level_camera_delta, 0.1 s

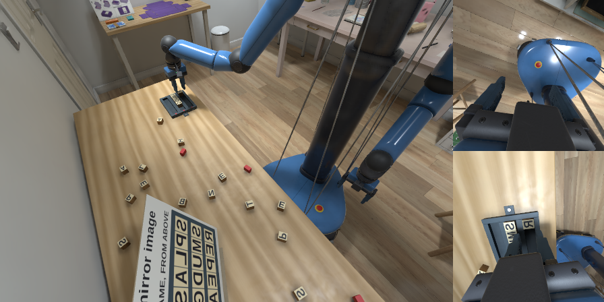R -280 603 930, -5 100 7, 82 1 57, 33. L 491 823 422, 0 100 0, -67 0 74, 94. Base. Camera 1448, -4 77 63, 100 6 0

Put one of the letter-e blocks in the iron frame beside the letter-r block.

R517498462501487498505 L500500500 B500500500
